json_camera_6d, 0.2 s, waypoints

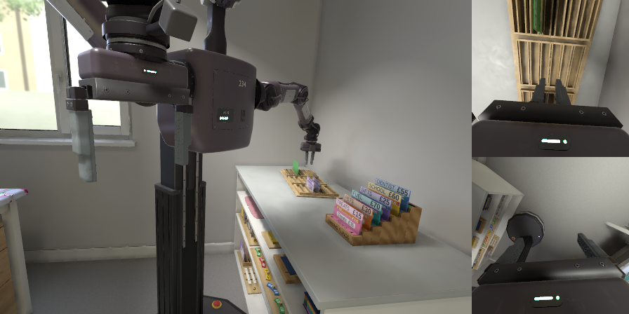R -118 6 290, -5 98 20, -64 12 -76, 110. L 448 34 1418, -5 98 20, 100 5 -2, 20. Base. Camera 1198, 4 -98 -19
{"right": {"position": [-0.118, 0.006, 0.290], "rotation": [0.764, 0.164, -0.624, -0.643, 0.122, -0.756], "gripper": 0.110}, "left": {"position": [0.448, 0.034, 1.418], "rotation": [0.028, -0.199, 0.980, 0.999, 0.051, -0.018], "gripper": 0.020}, "base": [0.000, 0.000, 0.000]}

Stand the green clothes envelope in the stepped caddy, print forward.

{"right": {"position": [-0.120, 0.003, 0.295], "rotation": [0.764, 0.160, -0.624, -0.643, 0.121, -0.756], "gripper": 0.110}, "left": {"position": [0.446, 0.035, 1.421], "rotation": [0.028, -0.195, 0.980, 0.999, 0.050, -0.018], "gripper": 0.020}, "base": [-0.032, 0.026, 0.001]}
